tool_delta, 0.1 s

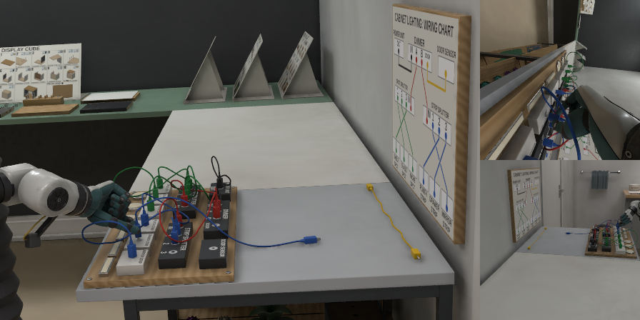R -242 473 1324, 78 59 19, -19 -7 98, 2, tips 16 34 124, 16 58 126, 7 44 64, -10 42 57, -22 41 52. Base. Camera 1363, -1 25 97, 100 6 0

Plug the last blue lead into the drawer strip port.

R500505502500500500498t500506499i501493498m500500500r500500500l500500500 B500500500
